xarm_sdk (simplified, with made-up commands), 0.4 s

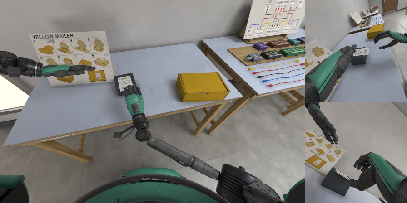R 479 131 891, 86 31 -41, 39 14 91, 39, tips 15 20 124, 21 74 125, 4 74 126, -12 75 122, -27 76 109. L 489 361 941, -8 -39 -92, -70 68 -22, 30, tips 56 -104 74, 27 -144 97, 5 -153 102, -17 -141 102, -40 -123 85. Base. Head 1 48. Camera 115 1 1326, 60 2 -80, 2 -100 0
right.set_servo_cartesian([478.7, 130.7, 891.4, 114.3, 0.3, 109.7])
right.set_gripper_position(347)
right.move_thumb(14.8, 19.7, 124.3)
right.move_index(21.2, 73.9, 125.0)
right.move_middle(4.1, 73.8, 125.6)
right.move_ring(-12.4, 74.9, 121.6)
right.move_little(-27.2, 76.4, 109.0)
left.set_servo_cartesian([489.2, 360.9, 941.0, -166.3, -19.1, -138.9])
left.set_gripper_position(262)
left.move_thumb(55.7, -103.8, 74.4)
left.move_index(26.7, -143.7, 96.5)
left.move_middle(4.8, -153.0, 101.6)
left.move_ring(-17.2, -141.4, 102.0)
left.move_little(-39.8, -123.1, 85.3)
base.move(0.0, 0.0, 0.0)
head.move(1.3, 48.4)

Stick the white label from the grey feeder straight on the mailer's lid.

right.set_servo_cartesian([506.2, 140.9, 866.3, 114.4, 0.3, 109.7])
right.set_gripper_position(344)
right.move_thumb(14.9, 19.9, 124.3)
right.move_index(21.2, 74.0, 125.1)
right.move_middle(4.1, 73.0, 124.8)
right.move_little(-27.1, 76.3, 109.0)
left.set_servo_cartesian([489.3, 361.2, 940.6, -166.2, -19.1, -138.9])
left.set_gripper_position(255)
left.move_thumb(55.4, -103.7, 74.4)
left.move_index(26.7, -143.0, 96.9)
left.move_middle(4.7, -152.9, 101.8)
left.move_ring(-17.4, -144.5, 97.8)
left.move_little(-39.9, -123.3, 85.5)
base.move(-0.1, 0.1, 0.0)
